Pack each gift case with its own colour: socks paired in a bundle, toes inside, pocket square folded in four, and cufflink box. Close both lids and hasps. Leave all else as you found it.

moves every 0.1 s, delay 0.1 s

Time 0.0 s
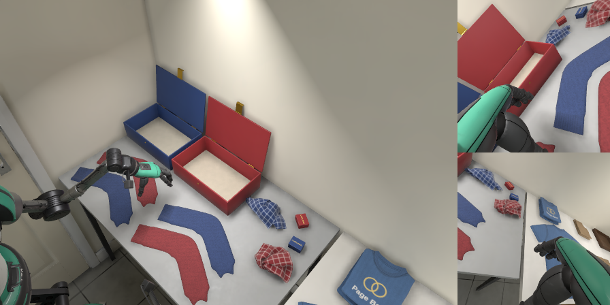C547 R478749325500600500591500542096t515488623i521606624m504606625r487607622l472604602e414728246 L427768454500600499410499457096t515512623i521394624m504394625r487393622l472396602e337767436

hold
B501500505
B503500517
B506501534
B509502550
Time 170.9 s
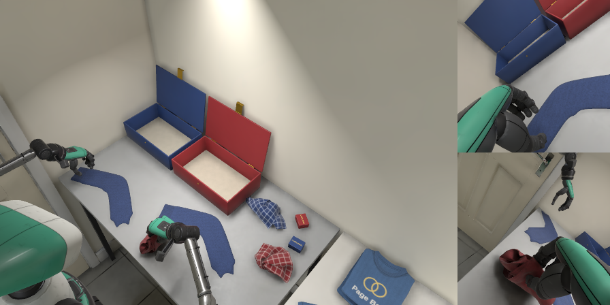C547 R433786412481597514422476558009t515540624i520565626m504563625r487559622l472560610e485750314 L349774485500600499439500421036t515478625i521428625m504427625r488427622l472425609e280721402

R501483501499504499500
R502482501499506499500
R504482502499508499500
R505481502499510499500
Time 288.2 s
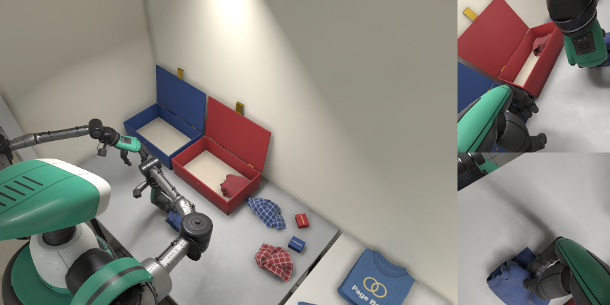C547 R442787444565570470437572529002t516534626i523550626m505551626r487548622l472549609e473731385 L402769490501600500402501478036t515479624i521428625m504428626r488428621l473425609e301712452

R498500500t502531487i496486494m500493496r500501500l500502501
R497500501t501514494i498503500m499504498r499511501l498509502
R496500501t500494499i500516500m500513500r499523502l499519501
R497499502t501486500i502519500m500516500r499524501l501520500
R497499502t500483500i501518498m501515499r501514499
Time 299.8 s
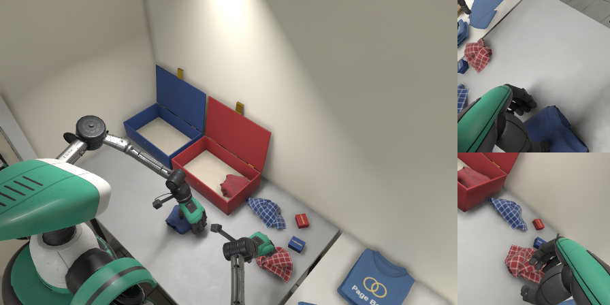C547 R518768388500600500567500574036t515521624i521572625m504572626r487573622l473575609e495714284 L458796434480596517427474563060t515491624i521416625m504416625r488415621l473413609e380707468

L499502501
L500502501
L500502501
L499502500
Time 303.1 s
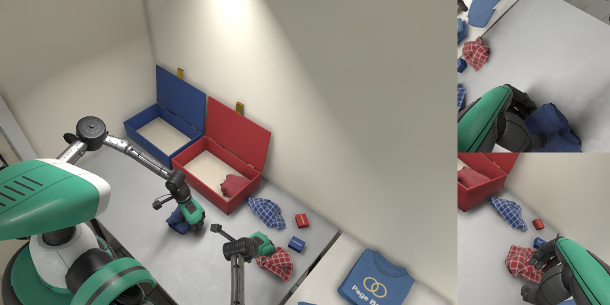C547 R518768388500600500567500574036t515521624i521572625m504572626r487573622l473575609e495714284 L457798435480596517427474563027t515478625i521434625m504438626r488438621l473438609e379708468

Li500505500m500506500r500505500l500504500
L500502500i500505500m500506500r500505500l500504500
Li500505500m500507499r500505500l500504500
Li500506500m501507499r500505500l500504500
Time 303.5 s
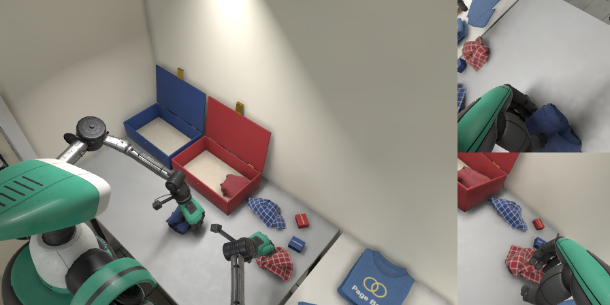C547 R518768388500600500567500574036t515521624i521572625m504572626r487573622l473575609e495714284 L457798435480596517427474563023t515479625i521439626m503443626r488444622l473444609e380708468

Li500506500m501507499r500505500l500504500
L499502501i500507500m500507499r500505500l500504500
Li500507499m500506499r500504500l500504500
Li500509498
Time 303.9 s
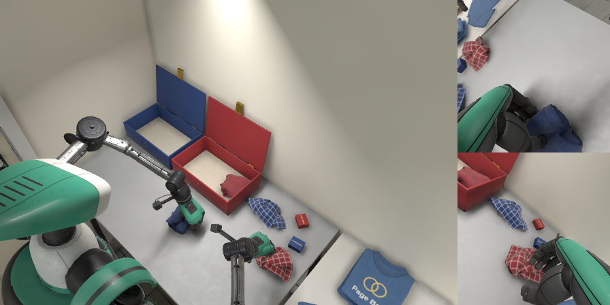C547 R518768388500600500567500574036t515521624i521572625m504572626r487573622l473575609e495714284 L457798434480596517427474563019t515481625i521445627m504449627r488450622l472449609e380708468

Lt501481497i499509497m501506497
Lt502469492i498514494m501508495
Lt504459486i498519491m501511493
Lt504461486m501511494
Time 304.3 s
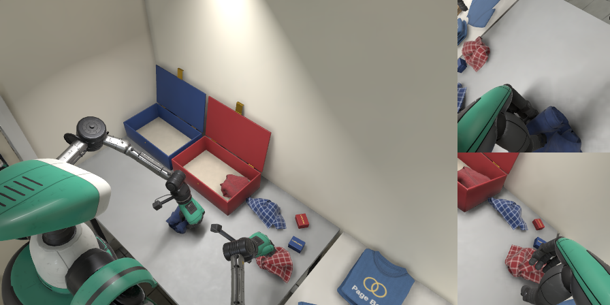C547 R518768388500600500567500574036t515521624i521572625m504572626r487573622l473575609e495714284 L457798435480596517427474563012t515478625i520450625m504451626r488452622l472451609e380708468

hold
L499503501t504462486i499518491
L498503501t504462486i498519491
hold
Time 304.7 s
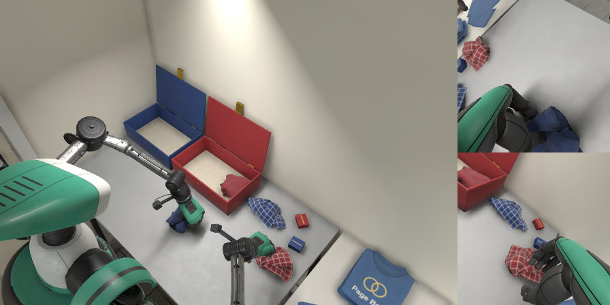C547 R518768388500600500567500574036t515521624i521572625m504572626r487573622l473575609e495714284 L457798435480596517427474563010t515476625i521451625m506451626r487452622l472451609e380708468

Lt504462486
Lt504461486
L498503501
L498502501t504461485
hold
L498503501t504461485
hold
L498503501
hold
L497502501
hold
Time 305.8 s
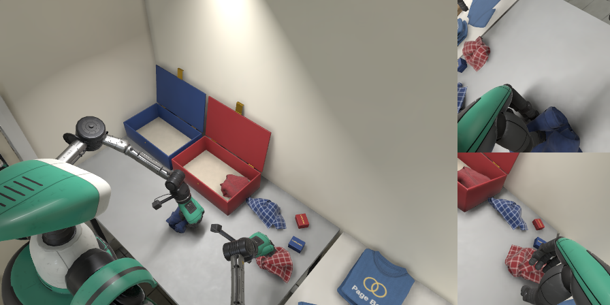C547 R518768388500600500567500574036t515521624i521572625m504572626r487573622l473575609e495714284 L457798435480597517427474563009t515476625i522451625m506451626r487452622l472451609e379708468

hold
hold
L499502501
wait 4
L498498501
L498494501
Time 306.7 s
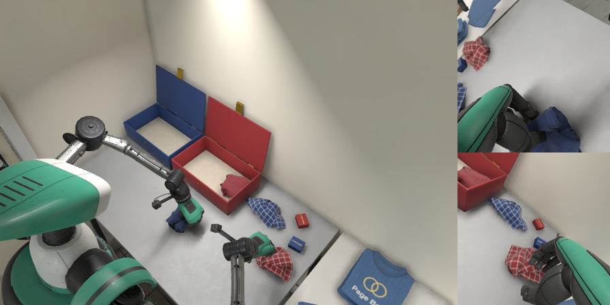C547 R518768388500600500567500574036t515521624i521572625m504572626r487573622l473575609e495714284 L457797435480597517427474563009t515476625i522451625m506451626r487452622l473451609e379708468

L499490501
L499487501499499499500
L499484501
L499483501499498499500
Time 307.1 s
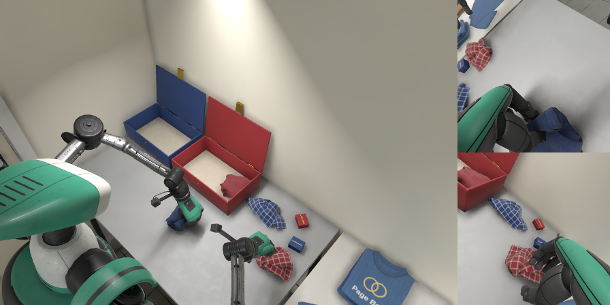C547 R518768388500600500567500574036t515521624i521572625m504572626r487573622l473575609e495714284 L456794435480597517427474563009t515475625i522451625m506451626r487452622l473451609e377707469

L499482501
L498481501500498500500
L497479503500497499500t504461485e492487501
L496479504499495499500
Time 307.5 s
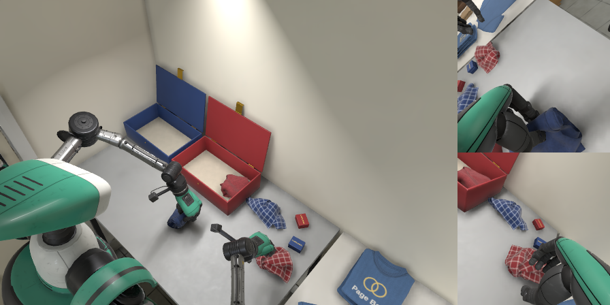C547 R518768388500600500567500574036t515521624i521572625m504572626r487573622l473575609e495714284 L456787436481597515425476561009t515475625i522451625m506451626r487452622l473451609e374704470

L495477506499493499500
L493476508499491499500
L491475511499489498500
L489476513499488498500
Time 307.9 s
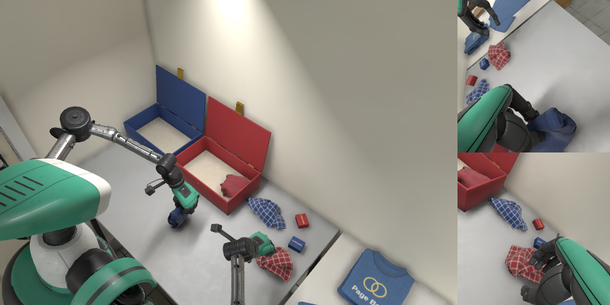C547 R518768388500600500567500574036t515521624i521572625m504572626r487573622l473575609e495714284 L454778438482598512419478554009t515475625i522451625m506451626r487452622l473451609e368699470

L488476514499487498500e475488501
L488478515499486499500e476487500
L488481516499486499500e476490499
L488484517499486499500e477493499
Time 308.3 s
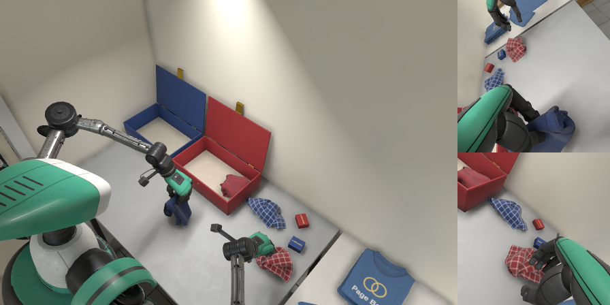C547 R518768388500600500567500574036t515521624i521572625m504572626r487573622l473575609e495714284 L449768444483598508410482539009t514475625i522451625m506451627r487451623l472451609e358694471

L488485517500487499500
L488487518500487499500
L487488519500487499500
L487488520500487499500
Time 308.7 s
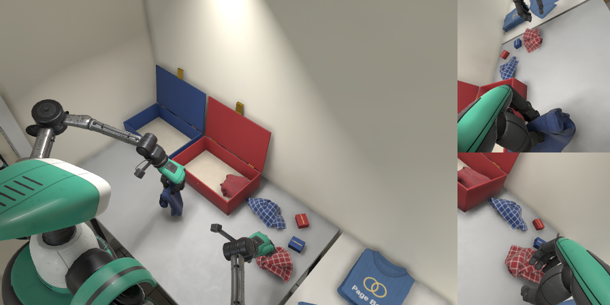C547 R518768388500600500567500574036t515521624i521572625m504572626r487573622l473575609e495714284 L445762450484599503404484522009t513475625i522451625m506450627r487451623l472451609e349692471

L488488521500487499500
L488489521500487499500
L488489523500487499500
L488490523500487499500e483499496
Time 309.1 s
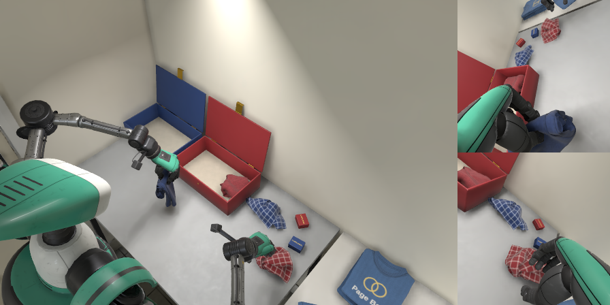C547 R518768388500600500567500574036t515521624i521572625m504572626r487573622l473575609e495714284 L440758459486599500401486504009t512474625i522451625m507450627r487451623l472451609e340692470

L489490525500488499500e485499496
L489491525501488499500t507462485e486499496
L489491525501488499500
L489492525500488499500
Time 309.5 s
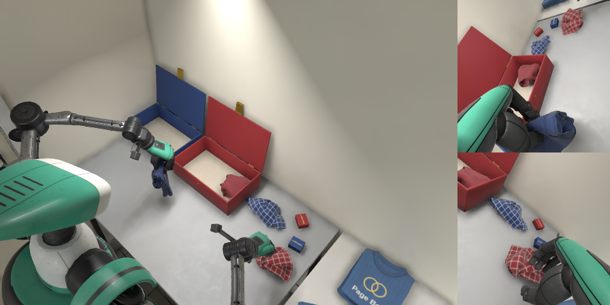C547 R518768388500600500567500574036t515521624i521572625m504572626r487573622l473575609e495714284 L435754468488599498402487487008t511474624i522451625m507450627r487450623l472451609e333693468

L489493526500488499500
L489493527500488500500
L490494526501489500500
L490495526501489500500r501507496
